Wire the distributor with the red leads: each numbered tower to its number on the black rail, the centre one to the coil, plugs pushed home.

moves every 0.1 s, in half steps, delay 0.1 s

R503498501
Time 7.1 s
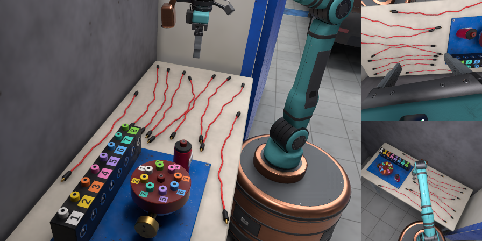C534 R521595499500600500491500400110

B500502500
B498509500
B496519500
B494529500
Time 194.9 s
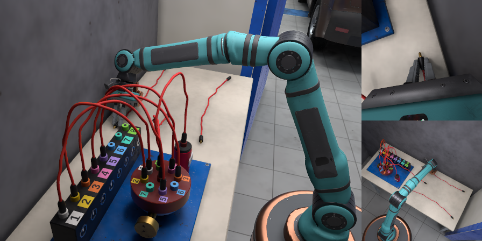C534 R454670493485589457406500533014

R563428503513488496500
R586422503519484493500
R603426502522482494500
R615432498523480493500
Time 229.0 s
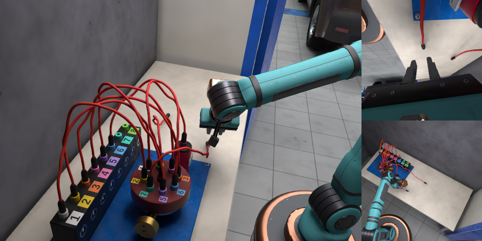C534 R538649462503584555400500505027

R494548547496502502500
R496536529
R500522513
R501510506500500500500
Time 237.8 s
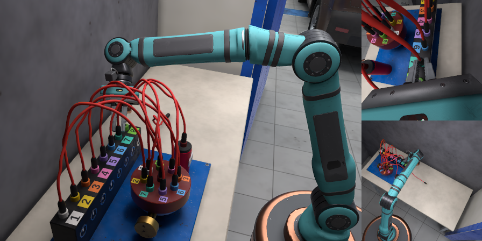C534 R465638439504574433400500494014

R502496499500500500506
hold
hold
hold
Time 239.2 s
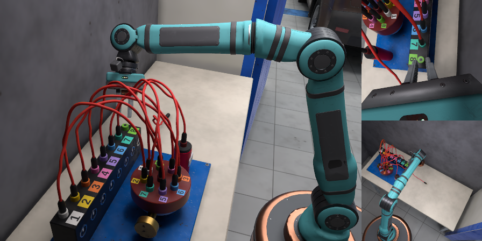C534 R468635455501586449400500499020

R538528579548512499500
R541530576550510498500
R541530576549510496500
R543530575549510496500
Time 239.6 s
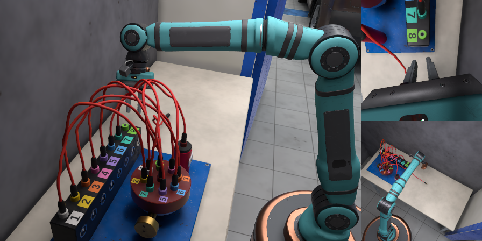C534 R474640469499596474400500506023

R544530574549512496500
R547530575548512495503
R547528575550510494500
R547528575549510492500
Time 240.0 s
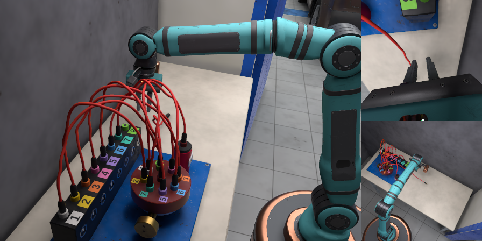C534 R481645482500600501401500512025

R547526575549510492500
R552526575549512492500
R552526577549512492500
R552528577547510491500
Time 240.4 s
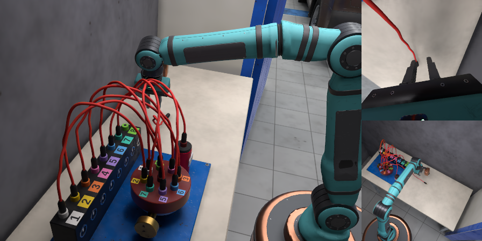C534 R488650495505596528402500518026

R551530573544510490500
R548532568540508490500
R539532554531508492500
R528528540523504493500
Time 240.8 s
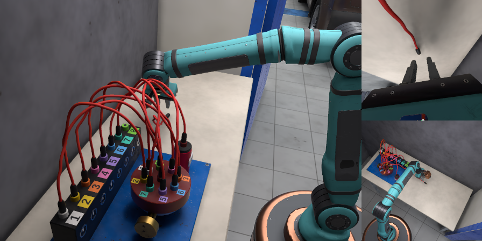C534 R497655507513585551403500524026

R518520524
R511512513
hold
hold
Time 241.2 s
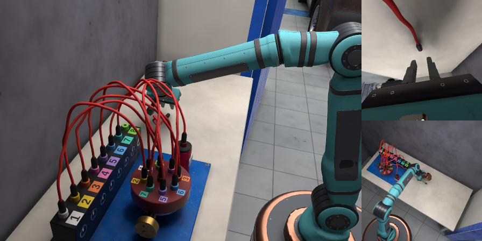C534 R500659513516579559403500526026

hold
hold
R502502499
R502508499
R502520499500502500500
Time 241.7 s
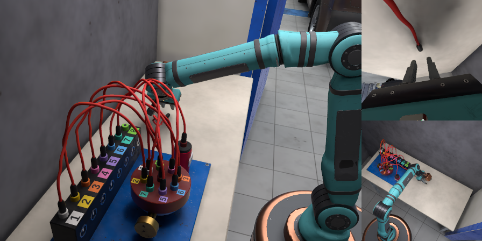C534 R500660513516579559403500526026

R501532497500502500497
R499540498
R501542497
R502534499
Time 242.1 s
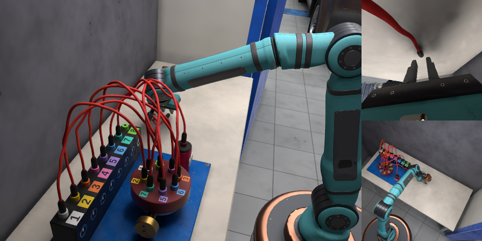C534 R500665513517579559404500527023

R502526499
R502514499
hold
hold
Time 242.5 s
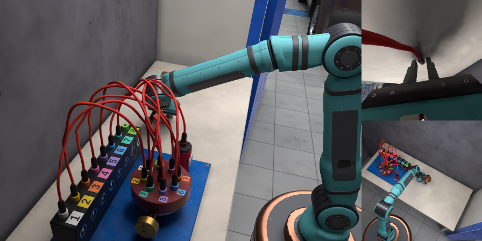C534 R500670513517579559404500527023

hold
R502498499500500500476
hold
hold
hold
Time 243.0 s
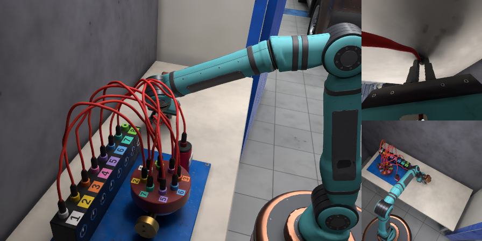C534 R500670513517579559404500527014

hold
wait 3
R500496500
R501492497498500501500
R497480490493498503500
